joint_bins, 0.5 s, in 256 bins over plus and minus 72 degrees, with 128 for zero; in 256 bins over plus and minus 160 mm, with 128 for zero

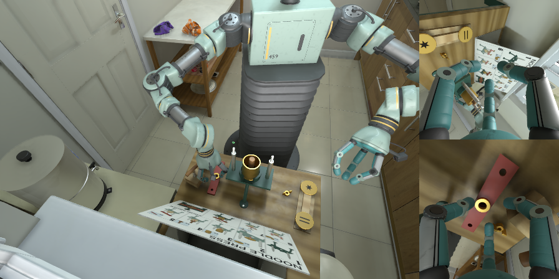R joints 67 52 -81 99 -131 94 -58, 486 -287 33, 2 9 -100, -23 -97 -9, 53, tips 0 -35 147, 30 17 147, -30 17 147. L joints 70 47 -68 114 -139 65 67, 588 118 220, 59 -49 -64, 81 41 42, 31, tips 0 24 147, 21 -12 147, -21 -11 146. Torso joints 321. Base. Camera 904 -208 774, -62 -11 -77, -7 99 -8

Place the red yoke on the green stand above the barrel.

126 126 128 125 127 125 129 81 128 132 128 125 126 128 131 126 128 128 128 128 128 128 128 128 57 128 128 128 128 128 128 128 128 128 128 128 128 128
